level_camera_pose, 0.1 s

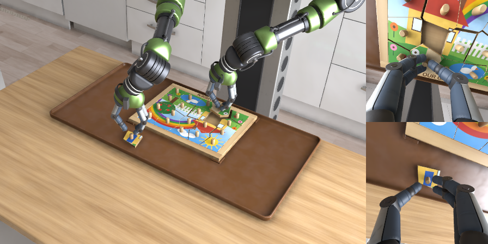R -125 907 1141, 0 100 1, 99 0 -16, 21, tips 0 -19 145, 12 18 146, -12 18 147. L 160 908 1279, 2 100 -2, -92 3 38, 1, tips 0 10 145, 12 -9 146, -12 -7 146. Base. Camera 963, 2 61 79, 100 -4 0
R469727535500600501599500484021t500500500i500500500m500500500 L540727570502600498408503538001t500500500i500500500m500500500 B500500500

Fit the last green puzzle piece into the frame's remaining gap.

R468727535500600500599500484020t500501500 L541727570503600498407504537000t500497499i500502499m500502499
